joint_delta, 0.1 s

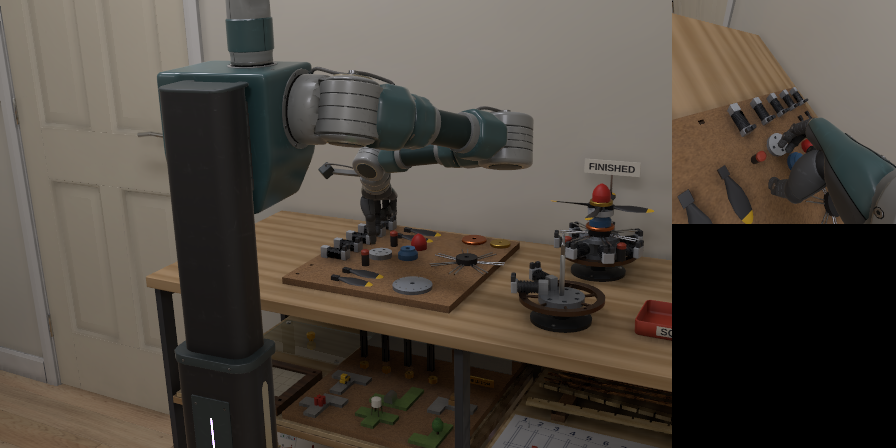R joints 71 34 -97 108 35 -62 67, 522 3 95, 0 -2 -100, 93 36 -1, 45, tips 14 17 124, 24 77 125, 7 77 126, -10 40 66, -22 39 60. Torso joints 779. Base. Camera -1135 -737 695, 85 43 -30, 43 -90 -5

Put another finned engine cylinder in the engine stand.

R474360520416457359661500t500500500i500500500m500500500r500500500l500500500 T499 B500500500
